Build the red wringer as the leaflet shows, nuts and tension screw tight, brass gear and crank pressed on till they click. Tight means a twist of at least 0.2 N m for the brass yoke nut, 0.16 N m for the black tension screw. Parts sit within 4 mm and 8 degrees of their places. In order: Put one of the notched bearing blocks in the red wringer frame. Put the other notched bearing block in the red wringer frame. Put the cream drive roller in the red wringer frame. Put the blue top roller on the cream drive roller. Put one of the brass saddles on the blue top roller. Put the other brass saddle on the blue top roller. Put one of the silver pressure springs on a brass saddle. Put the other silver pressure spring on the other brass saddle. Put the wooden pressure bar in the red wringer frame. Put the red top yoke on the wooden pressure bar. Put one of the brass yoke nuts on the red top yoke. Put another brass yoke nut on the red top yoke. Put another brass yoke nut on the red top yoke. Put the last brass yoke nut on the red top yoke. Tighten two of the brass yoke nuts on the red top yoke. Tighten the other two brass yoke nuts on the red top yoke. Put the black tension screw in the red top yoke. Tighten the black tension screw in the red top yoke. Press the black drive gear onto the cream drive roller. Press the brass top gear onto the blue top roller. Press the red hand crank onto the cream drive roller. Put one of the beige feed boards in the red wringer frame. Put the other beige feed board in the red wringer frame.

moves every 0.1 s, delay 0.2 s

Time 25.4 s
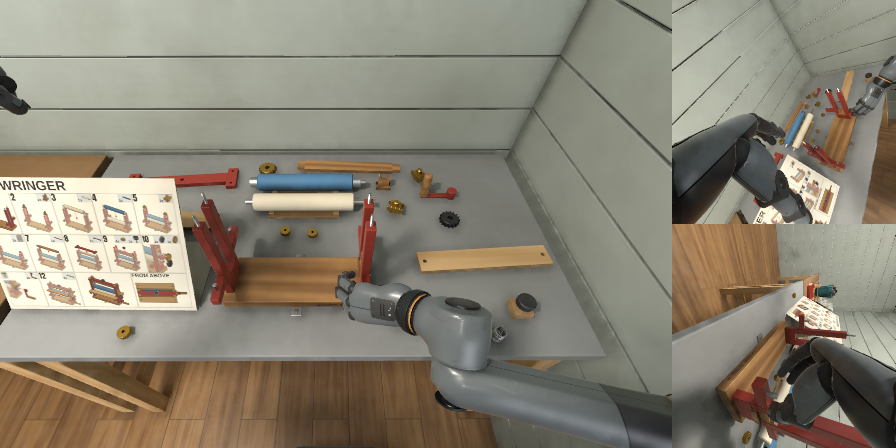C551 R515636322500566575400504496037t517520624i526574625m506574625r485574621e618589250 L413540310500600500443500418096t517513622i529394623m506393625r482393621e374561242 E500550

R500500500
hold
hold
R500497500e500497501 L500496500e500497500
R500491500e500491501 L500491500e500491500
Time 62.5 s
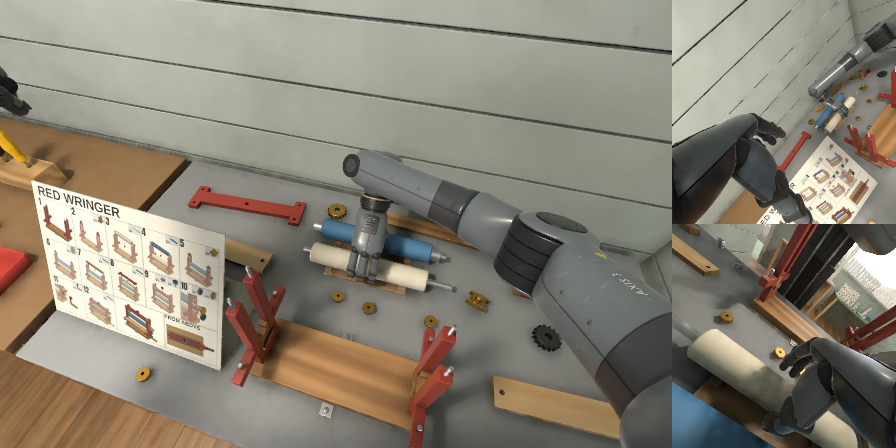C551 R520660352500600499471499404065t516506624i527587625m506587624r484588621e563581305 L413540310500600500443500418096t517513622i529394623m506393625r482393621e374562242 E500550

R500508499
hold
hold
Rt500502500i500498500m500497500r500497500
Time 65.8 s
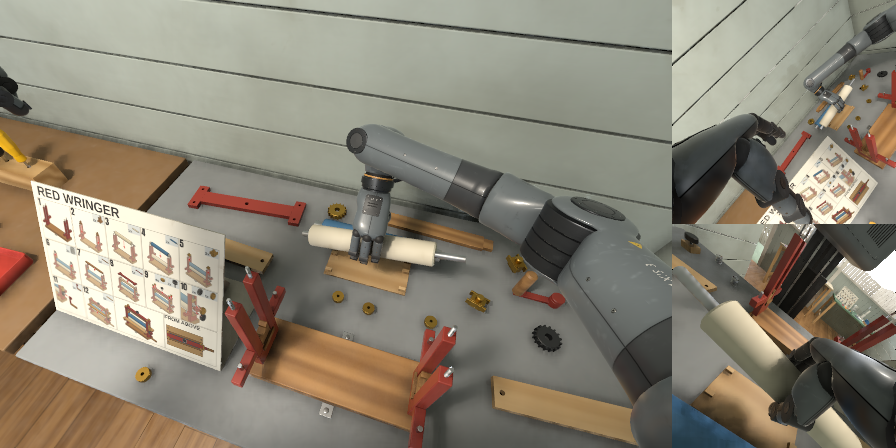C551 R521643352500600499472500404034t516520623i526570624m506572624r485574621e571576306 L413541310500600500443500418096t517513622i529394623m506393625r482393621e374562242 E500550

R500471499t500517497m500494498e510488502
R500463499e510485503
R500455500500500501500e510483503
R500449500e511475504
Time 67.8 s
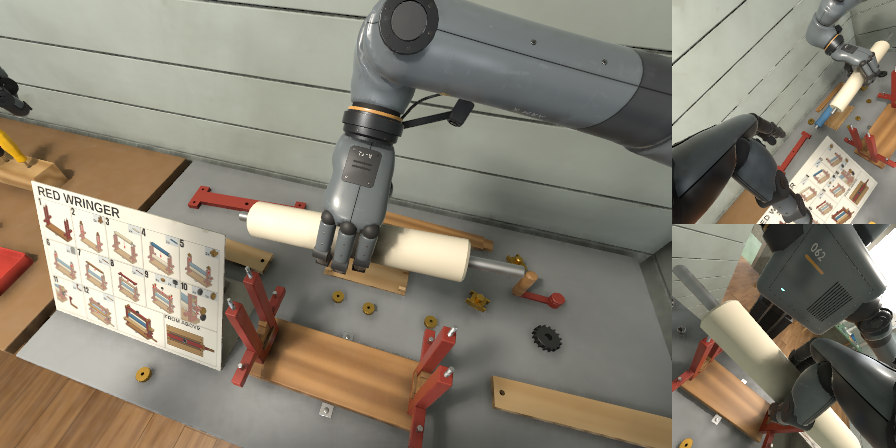C551 R506584305491600503474500404034t516520623i526569624m506572624r485574621e596543301 L413541310500600500443500418096t517513622i529394623m506393625r482393621e374562242 E500550

R494530481500500502500
R498530494
R500524499
R500515500
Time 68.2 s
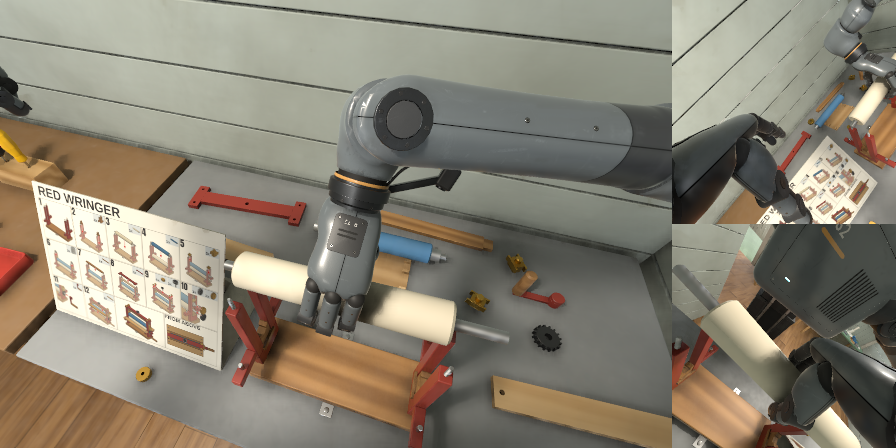C551 R503595295489599503474500403034t516520623i526569624m506572624r485574621e597548301 L413541310500600500443500418096t517513622i529394623m506393625r482393621e374562242 E500550

R500506500
hold
hold
hold
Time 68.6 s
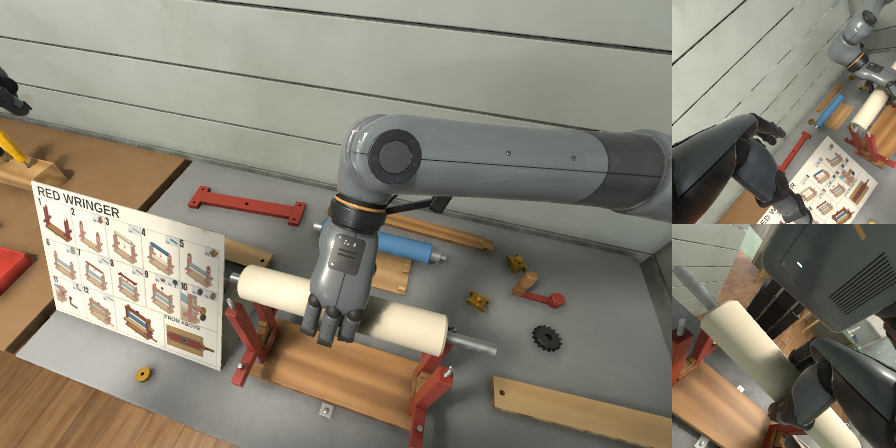C551 R503602295489599503474500403034t516520623i526569624m506572624r485574621e597552301 L413541310500600500443500418096t517513622i529394623m506393625r482393621e374562242 E500550

R501499498501499503500
R502501496502499505500
R503502495502499505500e509501493
R503503495502498505500e507499494
R502506497
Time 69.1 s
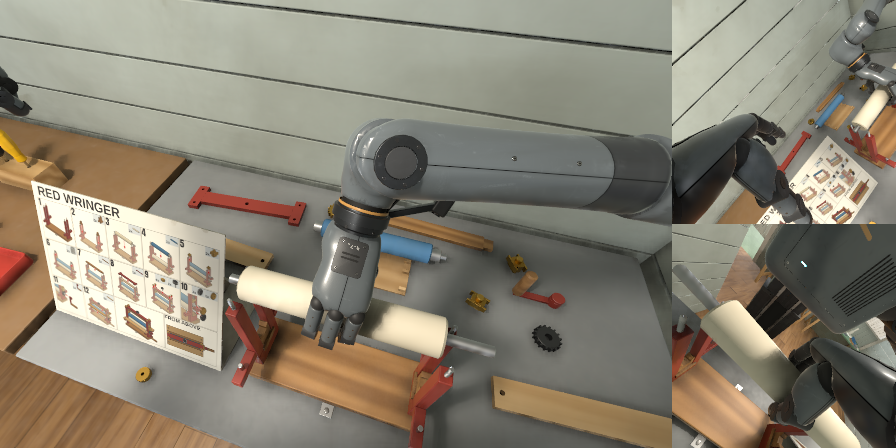C551 R503603295484599504475500403034t516520623i526569624m506572624r485574621e600553298 L413541310500600500443500418096t517513622i529394623m506393625r482393621e374562242 E500550

R501509498
R500511499
R500511499
R500510500i500492498
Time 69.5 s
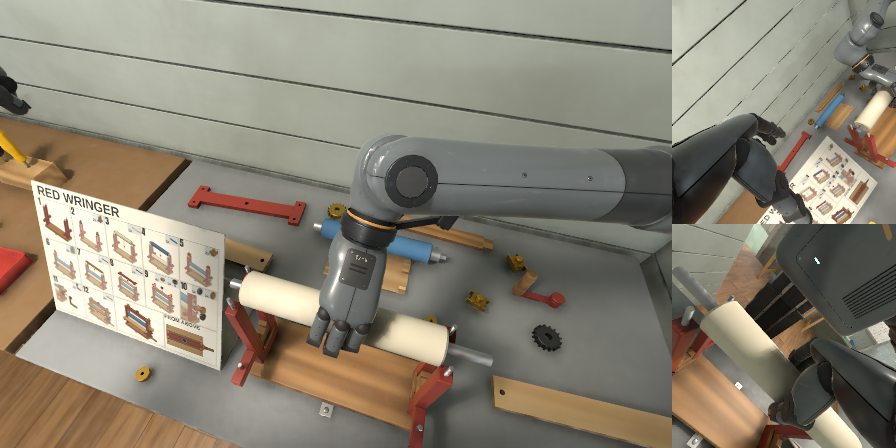C551 R504607294481598505477501403034t516520623i526569624m506572624r485574621e601554298 L413540310500600500443500418096t517513622i529394623m506393625r482393621e374562242 E500550

R500511499
R501514499
R501518499
R500523499
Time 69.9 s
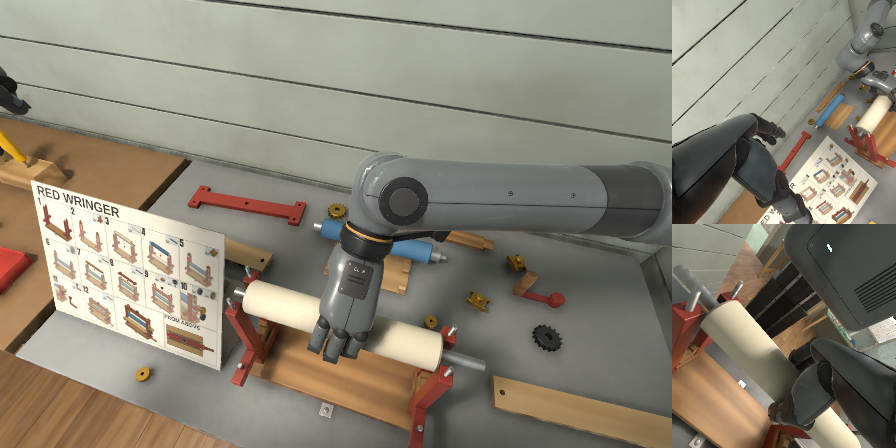C551 R504613294481598505477500403034t516520623i526569624m506572624r485574621e601557297 L413540310500600500443500418096t517513622i529394623m506393625r482393621e374562242 E500550

R500528499e497512499
R500530499e497512499
R500529499e497514498
R501528499e497513498
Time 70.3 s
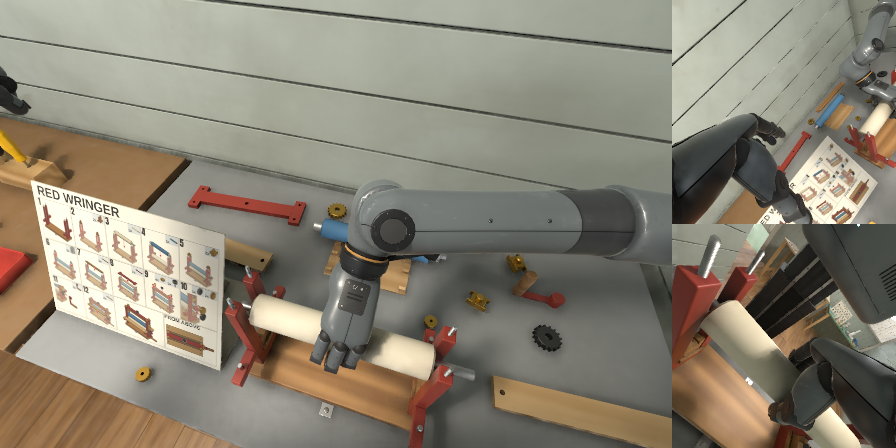C551 R504624294481598505477500403034t516520623i526570624m506572624r485574621e600563297 L413540310500600500443500418096t517513622i529394623m506393625r482393621e374562242 E500550

R501526499e496510499
R501520499
R500514500
R500510499
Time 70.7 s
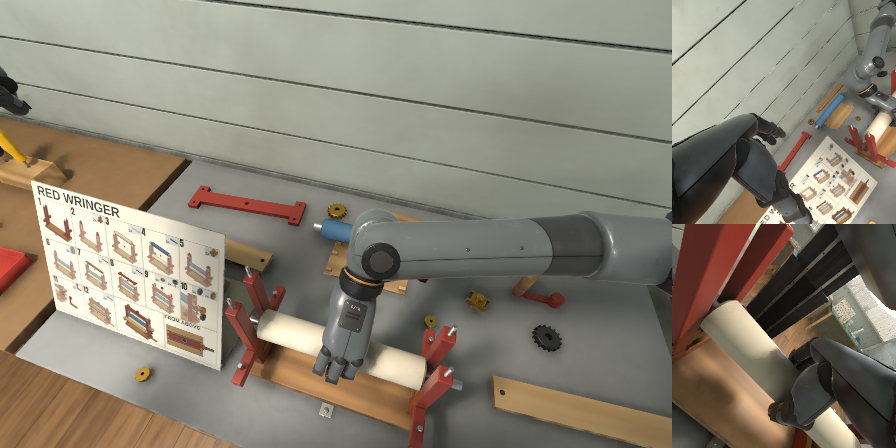C551 R504638294481598505477500403034t516520623i526570624m506572624r485574621e598569296 L413540310500600500443500418096t517513622i529394623m506393625r482393621e374562242 E500550

R501508499
R501506499t500518496i500492498m500493498r500497500
R500507499t500514498i500494499m500495499
R500504499t500505500i500498500m500498500r500499500
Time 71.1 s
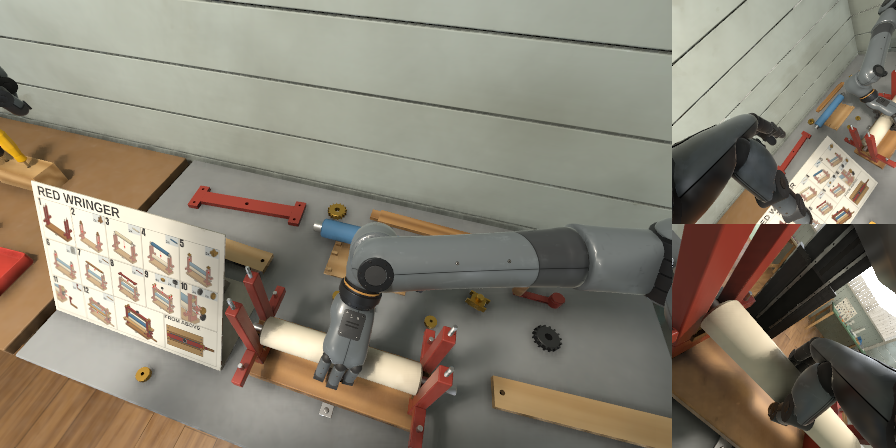C551 R504645294481598505476500403034t516520623i526570624m506572624r485574621e597572296 L413541310500600500443500418096t517513622i529394623m506393625r482393621e374562242 E500550

Rt500499500i500501500m500501500r500501500
Rt500499500i500501500m500502500r500502500
R500501500t500499500i500502500m500502500r500502500
Rt500498500i500503500m500503500r500503500
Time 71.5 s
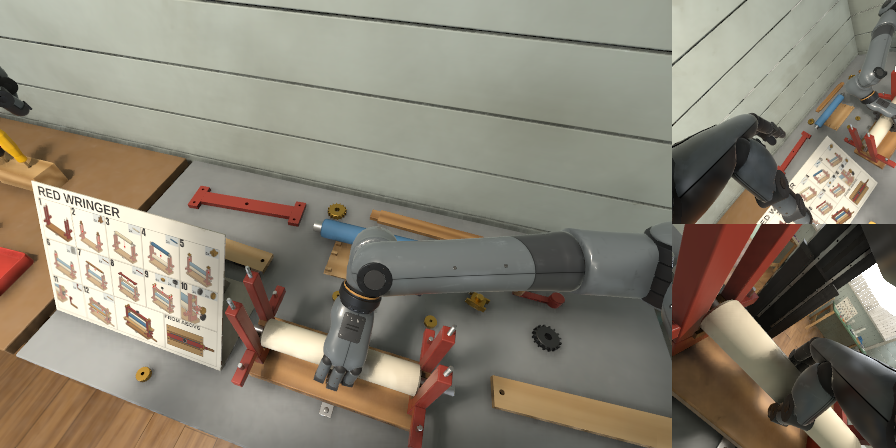C551 R504647294480598505476501403036t516518624i526570624m506572625r485574621e597573296 L413541310500600500443500418096t517513622i529394623m506393625r482393621e374562242 E500550

Rt500495500i501507500m500506500r499506500
Rt500490500i501513500m500511500r499511500
Ri501512500m500511500
hold
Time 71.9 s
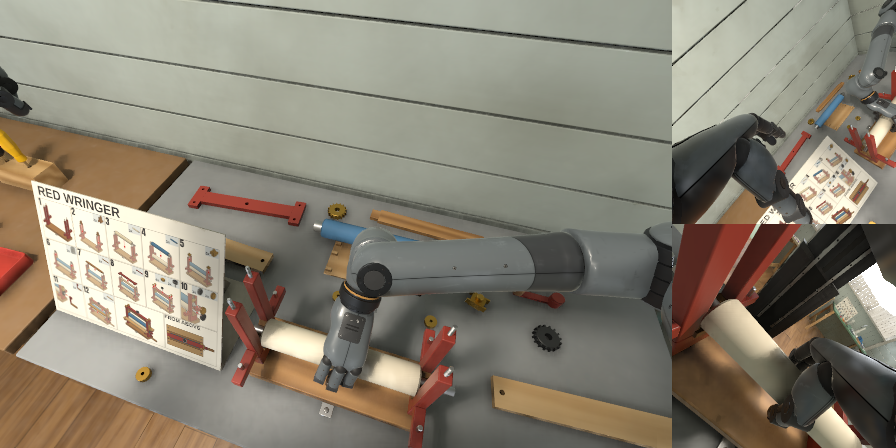C551 R504647294480598505476500403042t516516624i526574624m506576624r485578621e597573296 L413541310500600500443500418096t517513622i529394623m506393625r482393621e374562242 E500550

Rt501497500i500504500
hold
hold
hold
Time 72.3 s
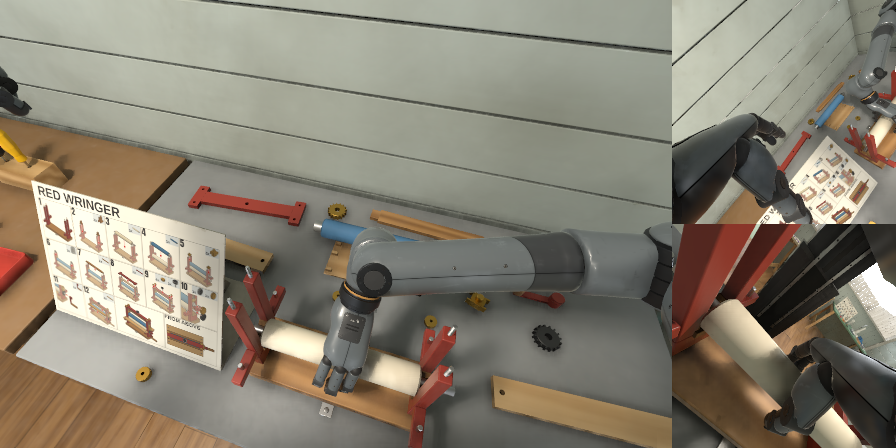C551 R504647294480598505476500403063t517507624i527586625m506586624r484587621e597573296 L413540310500600500443500418096t517513622i529394623m506393625r482393621e374562242 E500550

R500492500
R500483500
R500474500
R500466500
R500458500e505477504
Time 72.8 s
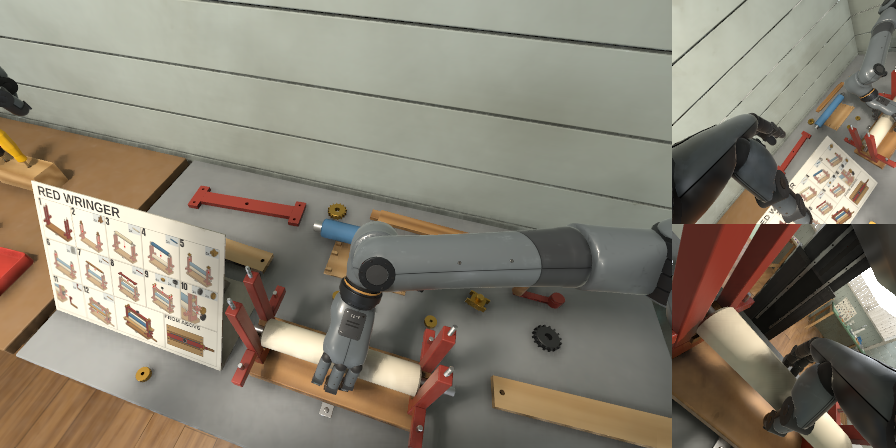C551 R504642294480598505476500403063t517507624i527586625m506586624r484587621e597572296 L413540310500600500443500418096t517513622i529394623m506393625r482393621e374562242 E500550

R500452501
R501451503499503500500
R502456505499507500500t500499500i500501500m500501500r500501500
R503471510498511500500
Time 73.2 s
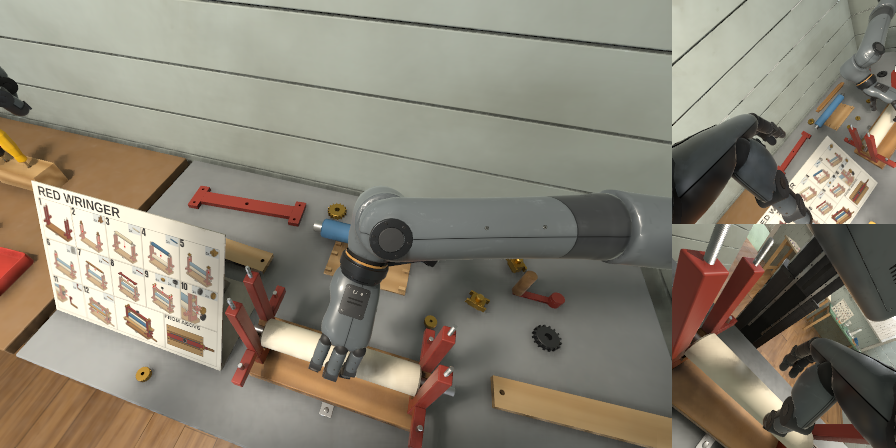C551 R504623294480598506476501403063t517507624i527586625m506586624r484587621e600563297 L413541310500600500443500418096t517513622i529394623m506393625r482393621e374562242 E500550

R504487514498515501500
R505497516498518501500
R506501516498518501500
R506502516498518501500e511495489
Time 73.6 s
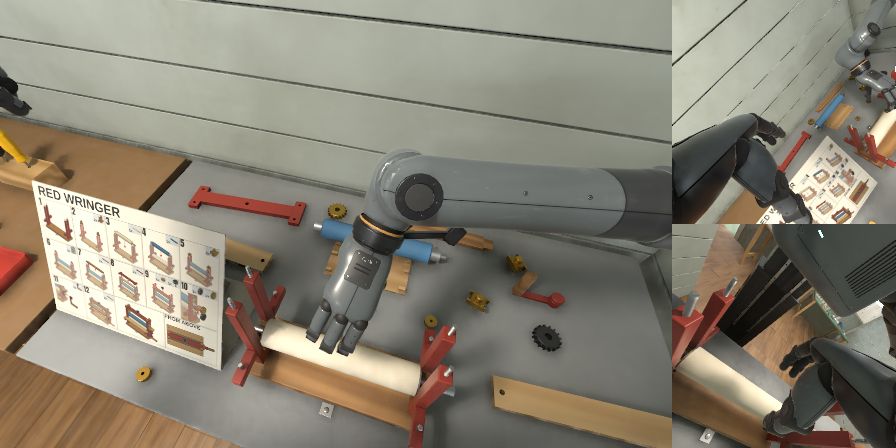C551 R505612299481598507458499409065t517506624i527587625m506587624r484588621e604557294 L413541310500600500443500418096t517513622i529394623m506393625r482393621e374562242 E500550

R505503515498518500500
R505503515498518500500
R505503515499518501500
R505503515499518501500
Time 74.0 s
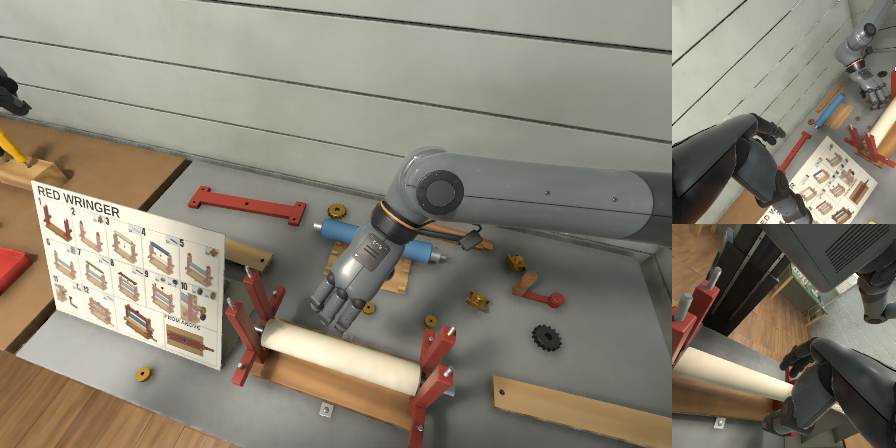C551 R508613306483598509434495425065t517506624i527587625m506587624r484588621e609555290 L413540310500600500443500418096t517513622i529394623m506393625r482393621e374562242 E500550

R505503515499517501500
R505503515499517501500
R505503515498518501500
R505502515498518500500e506493493
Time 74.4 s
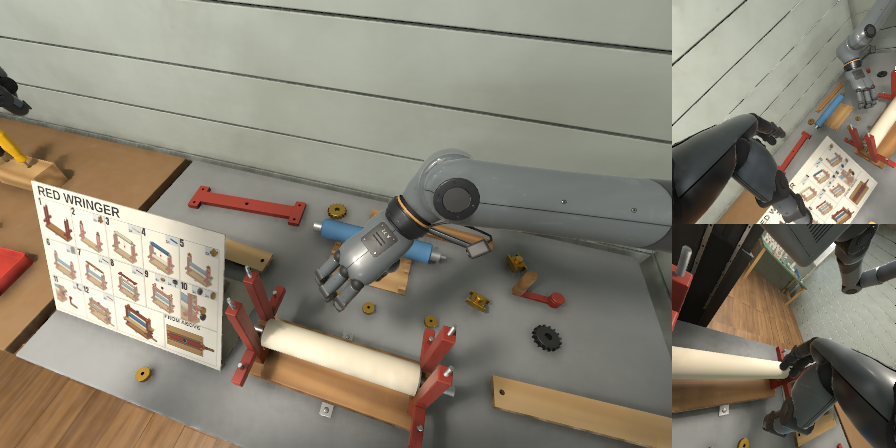C551 R510615313485598511416493445065t517506624i527587625m506587624r484588621e613554285 L413540310500600500443500418096t517513622i529394623m506393625r482393621e374562242 E500550

R505502515499518500500
R505503515499518501500
R506504515499518501500
R505503515499517501500
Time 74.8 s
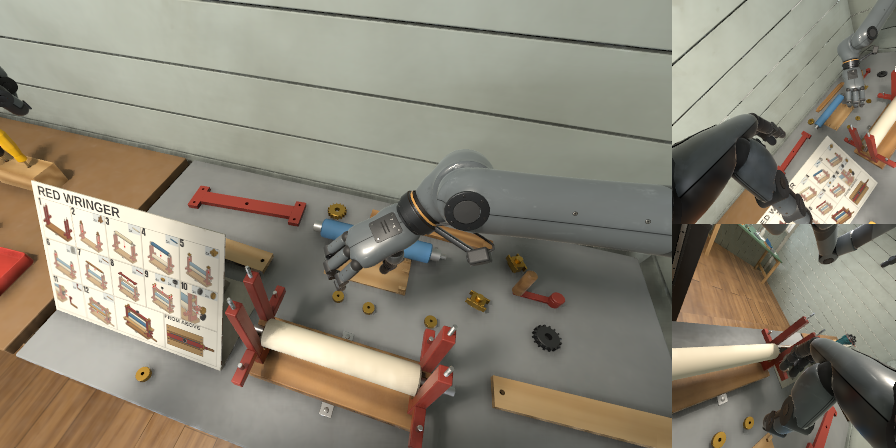C551 R512616320488598512404491474065t517506624i527587625m506587624r484588621e616552281 L413540310500600500443500418096t517513622i529394623m506393625r482393621e374562242 E500550

R505502515498517501500
R505503515498518500500
R505503515499518500500
R505503515499518501500
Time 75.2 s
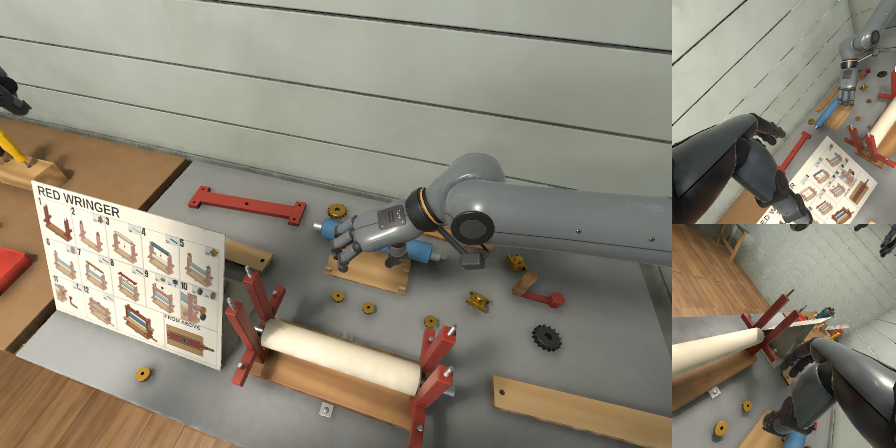C551 R514617327491599512400490502065t517506624i527587625m506587624r484588621e618552279 L413540310500600500443500418096t517513622i529394623m506393625r482393621e374562242 E500550

R505503515499518501500
R505503515499518500500
R505503516499518500500
R505503516499518501500
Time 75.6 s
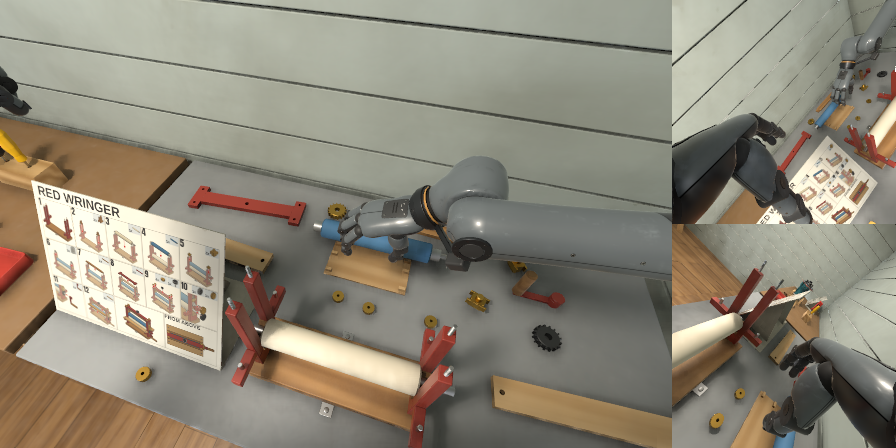C551 R517619334493599512405490529065t517506624i527587625m506587624r484588621e618555278 L413540310500600500443500418096t517513622i529394623m506393625r482393621e374562242 E500550

R504503515499518501500e499509500
R505503515498518501500e498509501
R505503515498518501500e497513501
R505503515499517500500e495516502
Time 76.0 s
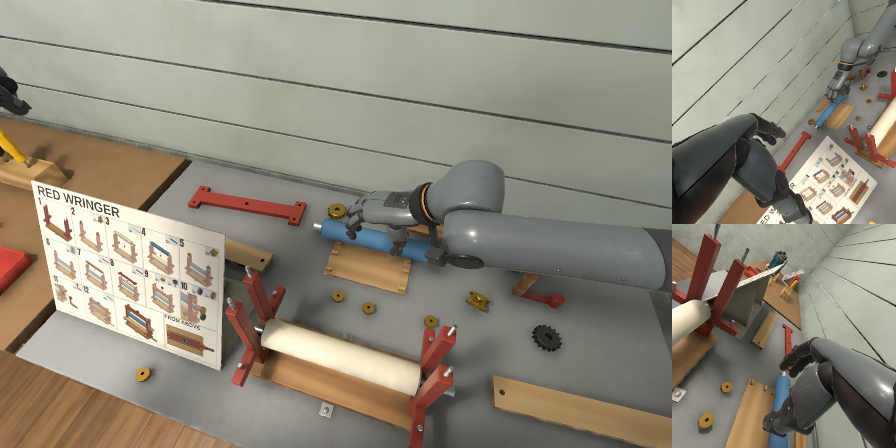C551 R519620341496599511417490554065t517506624i527587625m506587624r484588621e618560278 L413540310500600500443500418096t517513622i529394623m506393625r482393621e374562242 E500550

R505503516499517500500e495514503
R505503516499518500500
R505503515498518500500
R504503515498518501500
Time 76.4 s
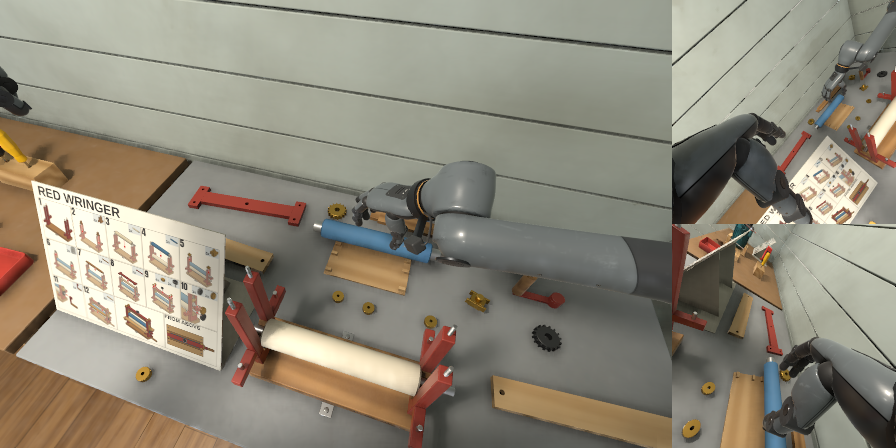C551 R521621347498600510432491573065t517506624i527587625m506587624r484588621e616565278 L413540310500600500443500418096t517513622i529394623m506393625r482393621e374562242 E500550

R505503515499518501500
R505504515499518500500
R505504515499517500500
R504504515499517500500
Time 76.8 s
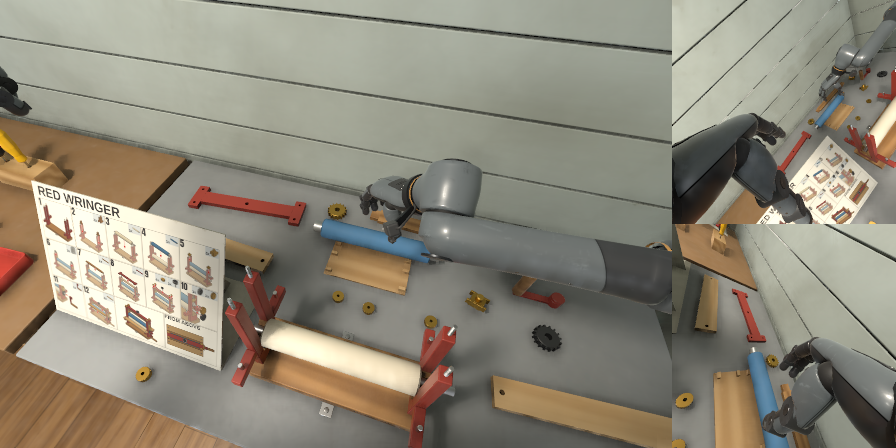C551 R523623355499600507458494591065t517506624i527587625m506587624r484588621e612572282 L413540310500600500443500418096t517513622i529394623m506393625r482393621e374562242 E500550

R504505515498518500500
R505506515498518500500
R505507514499518500500
R504508514499518500500
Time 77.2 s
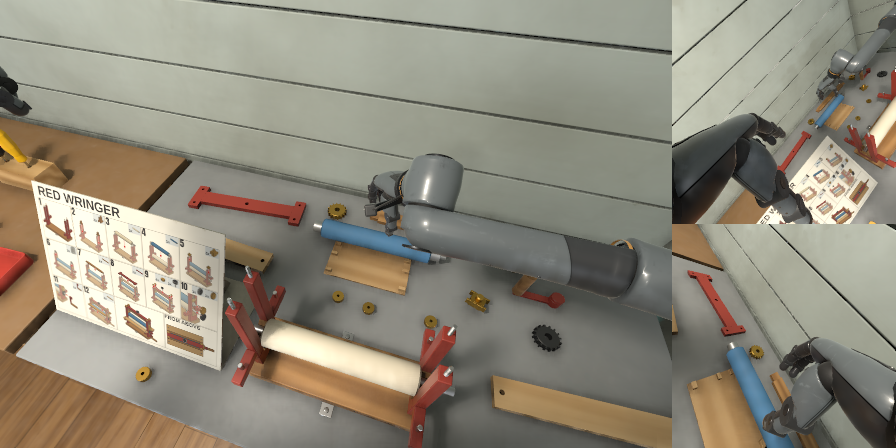C551 R525625361500600504481496598065t517506624i527587625m506587624r484588621e607576285 L413540310500600500443500418096t517513622i529394623m506393625r482393621e374562242 E500550

R504510514499517500500e485507510
R504513513499517500500e485507509
R504518511499516500500e485510507
R503524506499513501500
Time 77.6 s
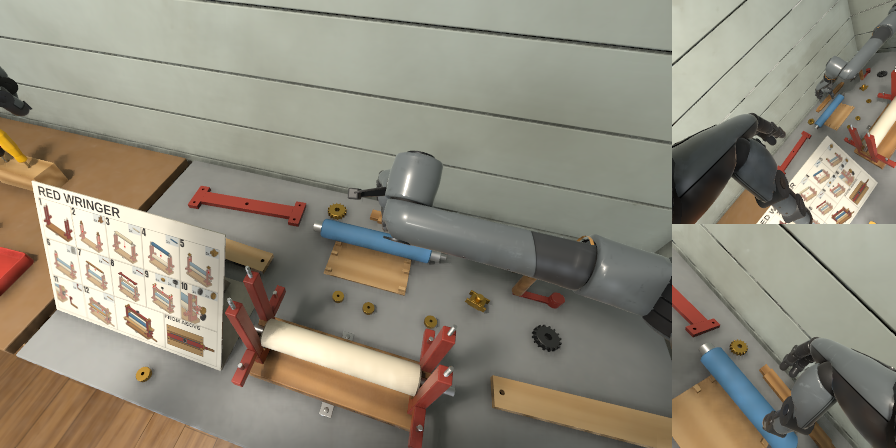C551 R527630368501600501511498599065t517506624i527587625m506587624r484588621e599581290 L413541310500600500443500418096t517513622i529394623m506393625r482393621e374562242 E500550

R501528502499510500500
R500525500499508500500
R500518500500505500500
R500509500
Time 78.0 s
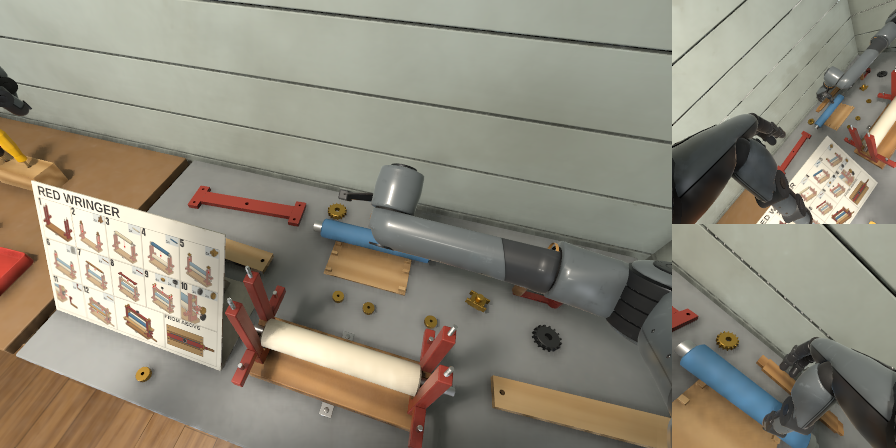C551 R528640370500600500527500596065t517506624i527587625m506587624r484588621e595585290 L413540310500600500443500418096t517513622i529394623m506393625r482393621e374562242 E500550

hold
R500500500500500500500
hold
R500501500
R498506501
R496514502
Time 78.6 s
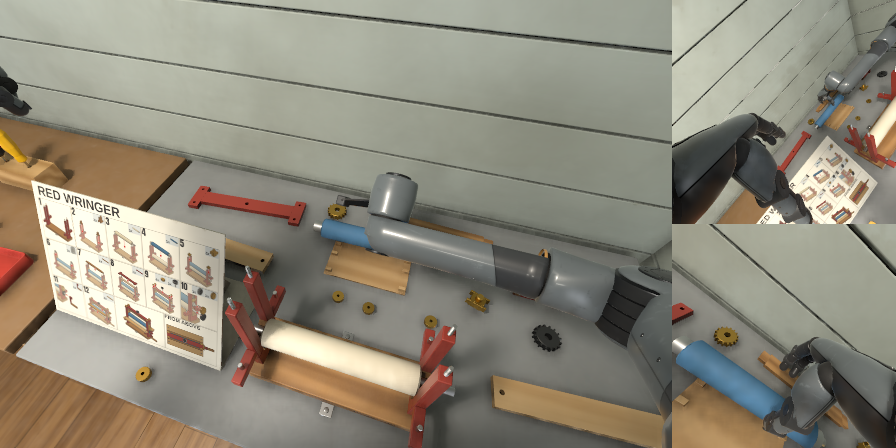C551 R528643370500600500530500595065t517506624i527587625m506587624r484588621e593588290 L413540310500600500443500418096t517513622i529394623m506393625r482393621e374562242 E500550

R494521503
R494525504
R495523503e491505502
R497519501
